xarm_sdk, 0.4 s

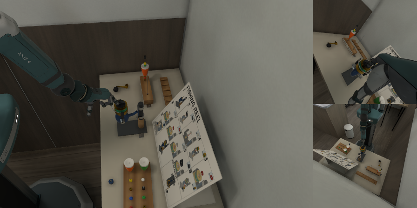R 442 180 206, 0 0 -100, 92 39 0, 73, tips 15 -12 123, 11 108 122, 7 44 74. Base. Camera 556 -441 973, 10 63 -77, 99 -12 4
arm.set_servo_cartesian([442.3, 180.4, 205.9, 179.9, -0.1, 113.2])
arm.set_gripper_position(649)
arm.move_thumb(15.4, -12.2, 123.0)
arm.move_index(11.4, 108.3, 122.0)
arm.move_middle(6.6, 43.9, 74.0)
base.move(0.0, 0.0, 0.0)

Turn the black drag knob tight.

arm.set_servo_cartesian([468.5, 199.5, 204.7, 180.0, -0.1, 113.9])
arm.set_gripper_position(635)
arm.move_thumb(15.0, -12.4, 123.1)
arm.move_index(16.2, 105.2, 123.7)
arm.move_middle(6.5, 43.2, 73.7)
base.move(-0.1, 0.0, 0.0)
